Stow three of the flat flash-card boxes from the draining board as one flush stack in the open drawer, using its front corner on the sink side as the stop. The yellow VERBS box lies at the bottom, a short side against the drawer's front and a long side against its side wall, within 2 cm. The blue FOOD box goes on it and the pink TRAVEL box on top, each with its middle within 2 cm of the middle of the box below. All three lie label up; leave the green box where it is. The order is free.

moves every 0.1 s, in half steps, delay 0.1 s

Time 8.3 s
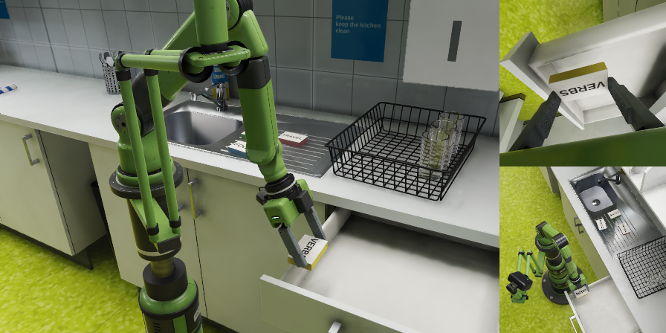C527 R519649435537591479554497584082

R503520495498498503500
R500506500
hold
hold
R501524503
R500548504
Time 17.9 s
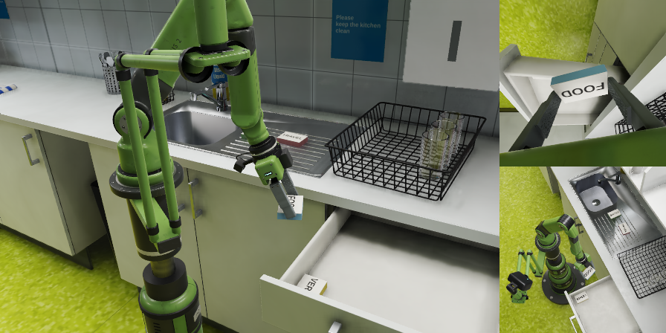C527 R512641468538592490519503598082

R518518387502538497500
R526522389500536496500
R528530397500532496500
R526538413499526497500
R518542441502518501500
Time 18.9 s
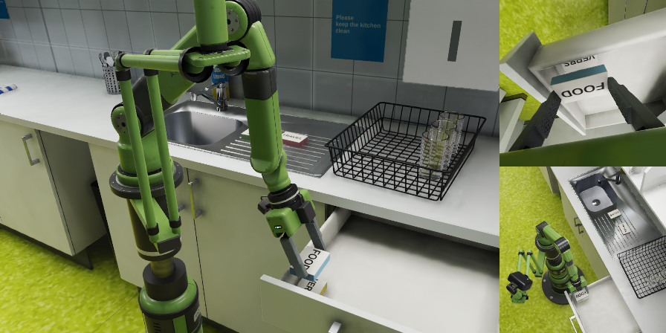C527 R519654435534592479553500585082

hold
hold
R500518500
R499536502
R496554502
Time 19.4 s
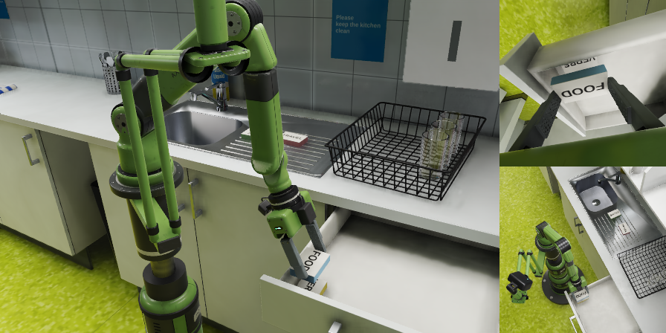C527 R519656435533592479553500585082

R495558504499500497500
R495554504
R496544502
R498528499
R500516500500500500510
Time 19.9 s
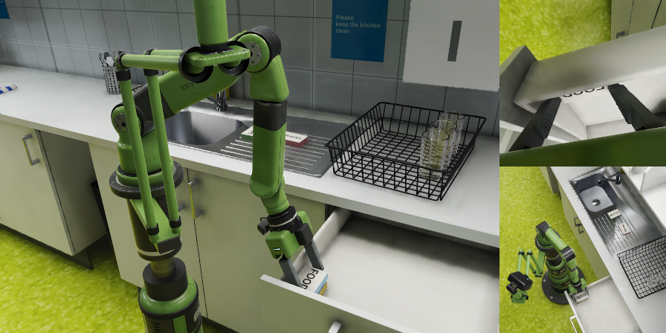C527 R518669436534591479553500585082

R500506500500500500508
hold
hold
hold
hold
R500474500
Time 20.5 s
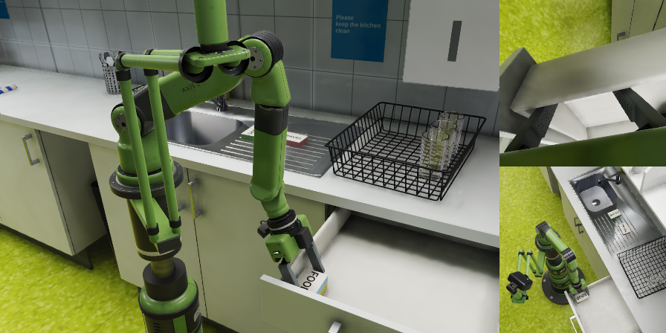C527 R518670435534591479553500585090

R502446501
R504416505498496499500
R503402514497492498500
R503398537495484497500
R503408560495476497500
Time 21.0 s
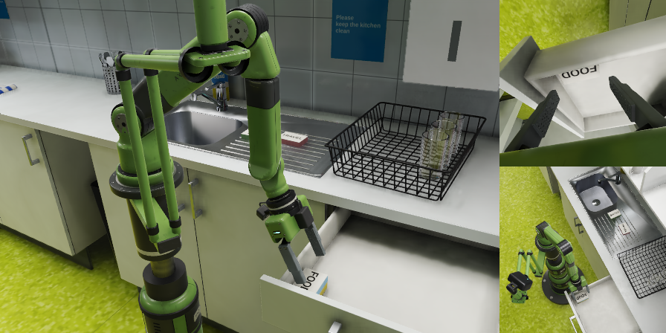C527 R519655437536591478551500586090

R501430585494466499500
R499452600493462503500
R499472608495460504500
R499484608497460505503
R499490608499458506500
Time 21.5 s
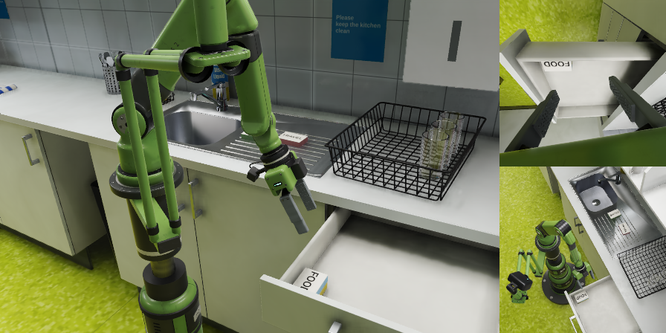C527 R519639457540590484526505596090

R499492608497458505504
R500490606498458503500
R499490608498458503500
R500488610499458502500
R500488615500460500503
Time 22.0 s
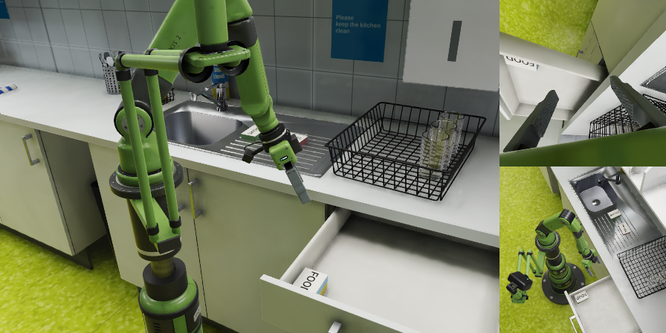C527 R519637483540591496490508599094

R500488618500460500500
R499488619500460500500
R500488622501460498500
R500488622504462498503
R500486622506464499500
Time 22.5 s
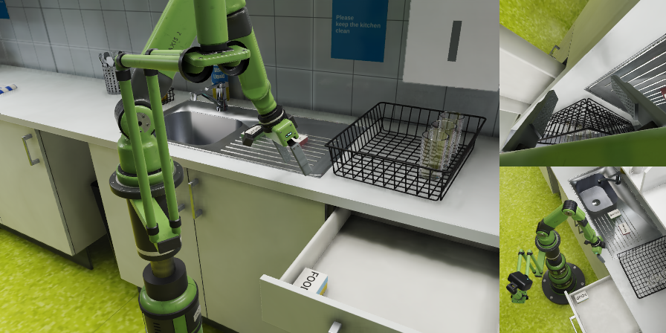C527 R519634512540591509458510590097

R500486622506466499500
R502486623506468499500
R500488625507470500500
R500490625507470500500
R500492622509472501500
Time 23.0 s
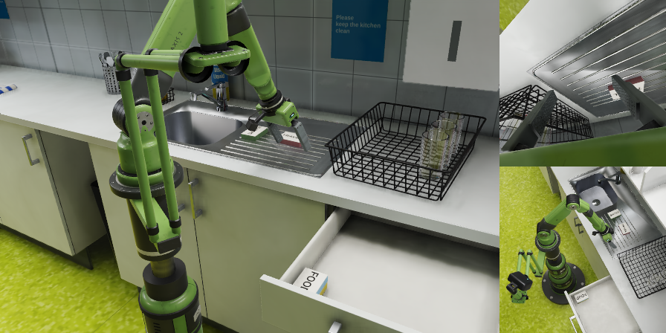C527 R519632542536590524434507575100

R501496616509476501500
R501502604508480502500
R503512579507484504500
R504520554504490505500
R504516531502494504500
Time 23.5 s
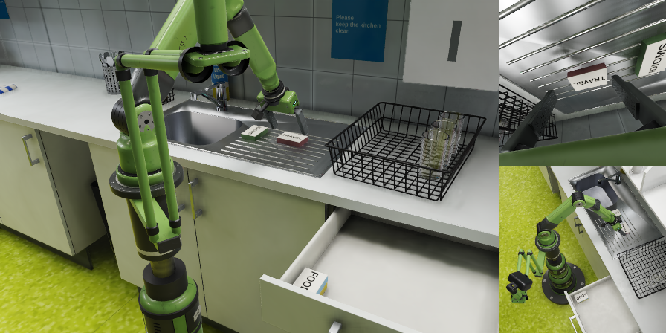C527 R518632568529589535420502560100

R503510514
R502502501500500500500
R501502498
hold
R500500500
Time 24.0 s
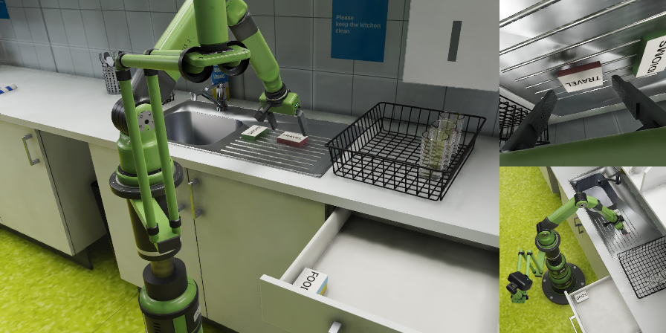C527 R519635571526589537419500558100

hold
R504510505
R512532512
R516544517499500502500
R513542517
R510530514
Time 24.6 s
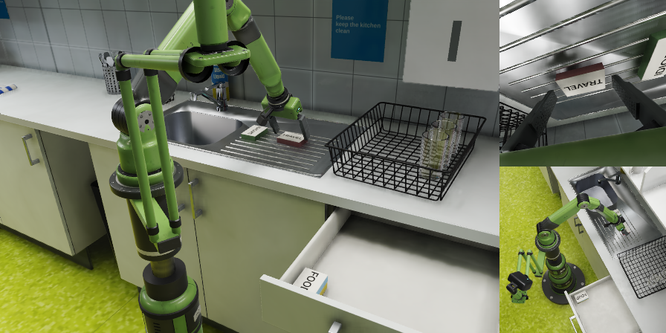C527 R521640573526589536419500558100

hold
hold
hold
R500500500498500499476
hold
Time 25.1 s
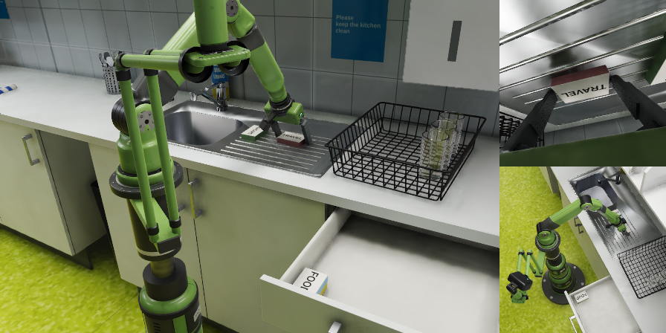C527 R522643575526590536419500558100

hold
hold
hold
hold
hold
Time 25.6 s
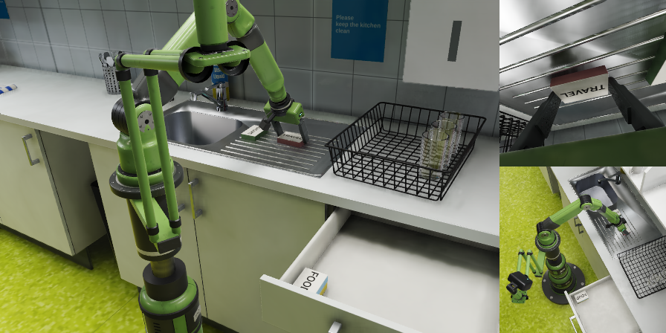C527 R522644575526590536419500558082

R500500500500500500493
R500500500500500500504
hold
hold
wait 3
R500476496503502499500
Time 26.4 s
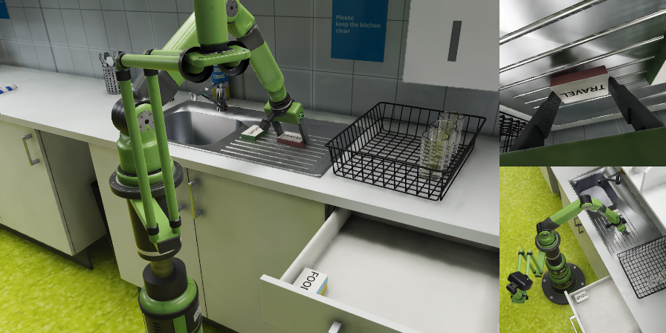C527 R522644575526590536419500558082

R499452490504502498500
R500440469501506494500
R500446443500512493500
R500464413497518493500
R500486394495522497500
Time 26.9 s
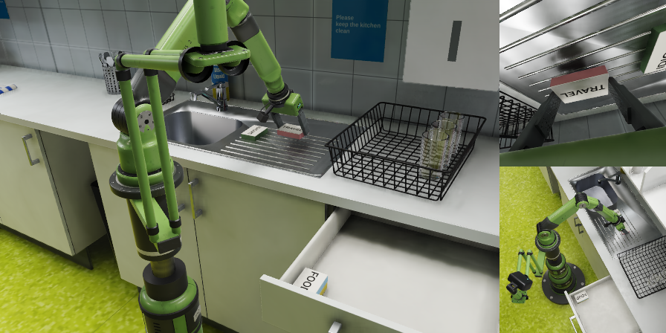C527 R522634569531588536421502562082

R499506384493524500500
R498514381492526502500
R499516380492526502500
R499516380493528500500
R499518380493528500500
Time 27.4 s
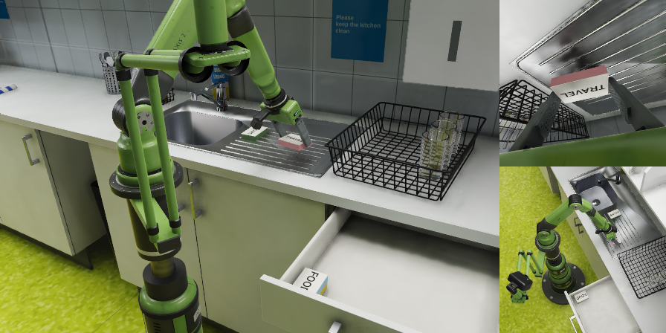C527 R522633542537590524436506576082

R499518380494530501500
R499516380494532501500
R499516380496534502500
R498516381497536501500
R498516381499538502500
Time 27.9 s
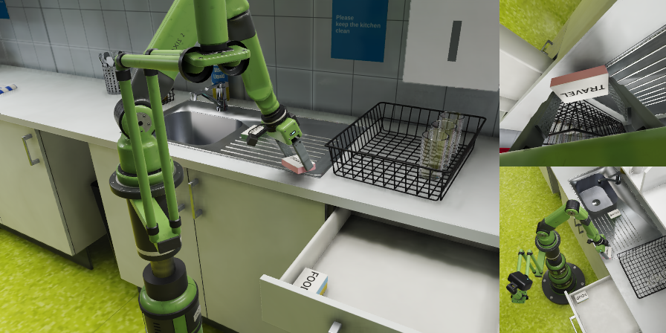C527 R521636513541591510457509590082

R498514381499540502500
R499514384500540500500
R499514387501540498500
R498514388501540498500
R499514391501542498500
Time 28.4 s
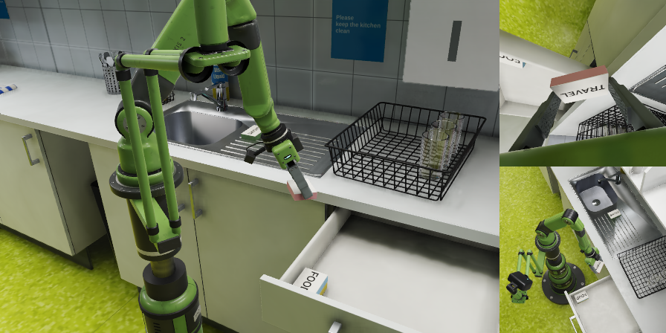C527 R520640484542591497489508599082

R498512393502542497500
R499512396503540495500
R499514396503540495500
R501518395503540495500
R500520397503540495500
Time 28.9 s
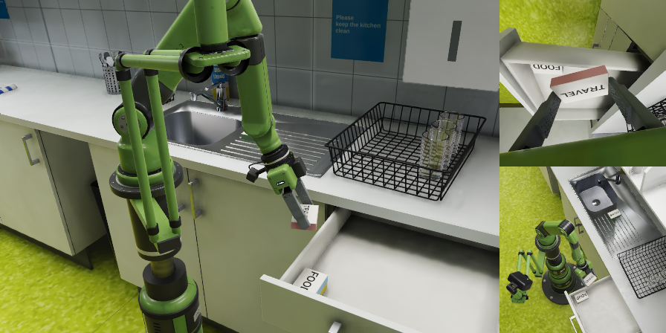C527 R520643458541590485523505597082

R500528401505538496500
R499534415504532498500
R499540441503524499500
R500540465503516499500
R499530486
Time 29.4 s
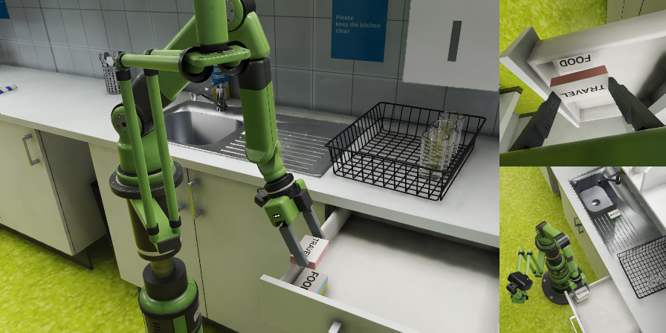C527 R520650436538590477550501586082

R500514496502502501500
R500504500
hold
hold
R496520502
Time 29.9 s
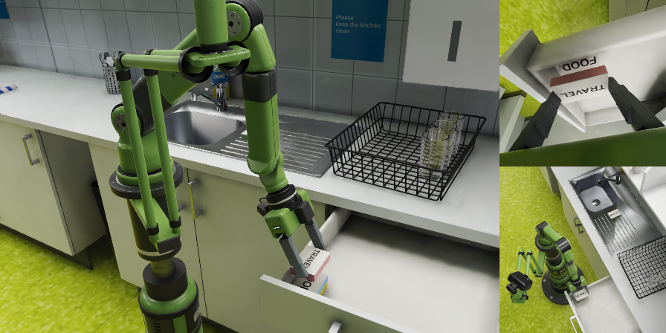C527 R520654435537590477553500585082

R495542504498500499500
R495556504
R496552502
R496534502
R499516502500500500510
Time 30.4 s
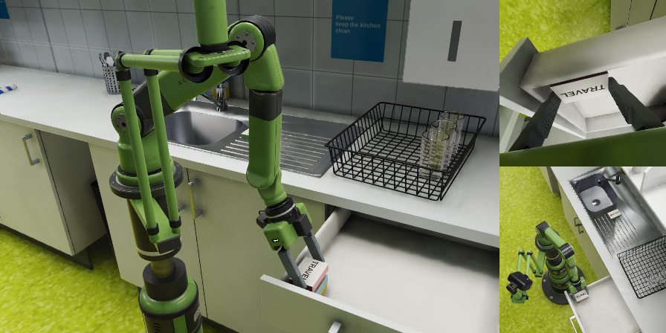C527 R519664435537590476553500585082

R500506500500500500508
hold
hold
R500500500
hold
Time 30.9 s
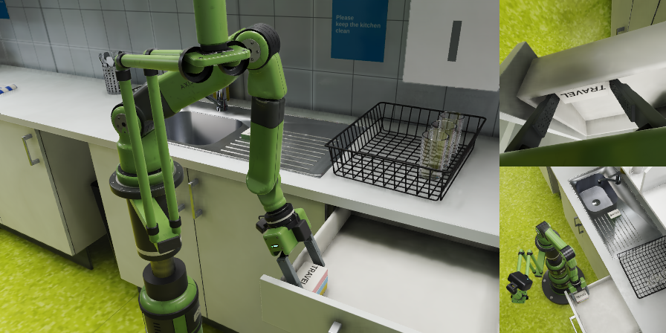C527 R518666435537590476553500585090

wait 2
R500478500
R502458504
R516456524498496499500
R532470548498494499500
R549486570497490498500
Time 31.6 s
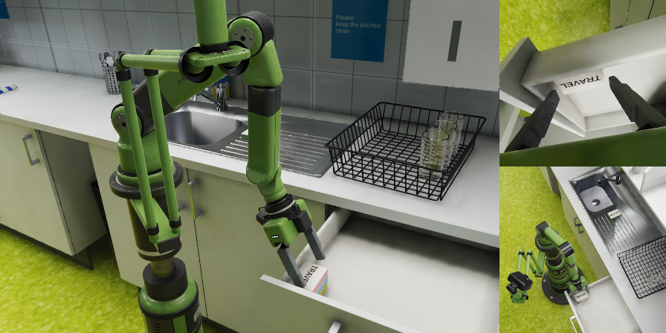C527 R520659438538589476552501586090

R556496581498490496500
R555502583499490497500
R552508576499494497500
R537524554500498500500
R520542529502504504500
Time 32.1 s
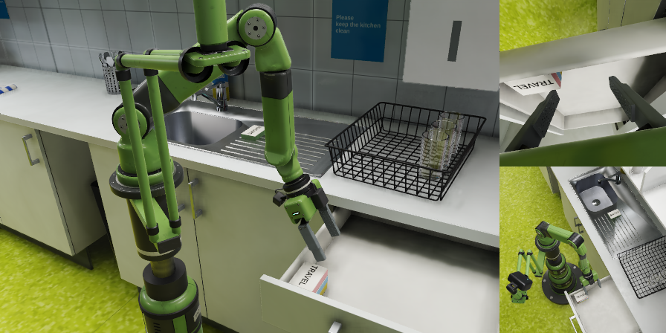C527 R532658455541588477546501589090

R506560506503510507500
R498568496502512508500
R491558488501510506500
R488538481501506503500
R486516477
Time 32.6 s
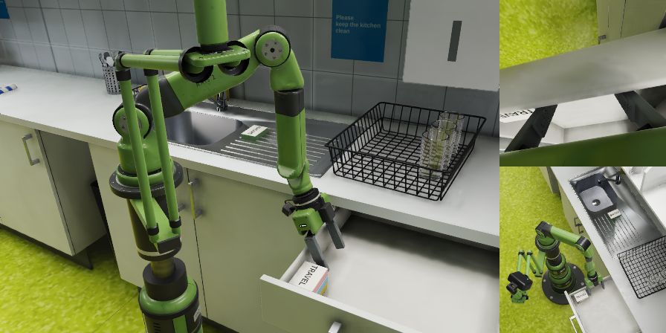C527 R534672458535590476552503585090

R486504477
R486498477
R487498480
R492498483
R493498489
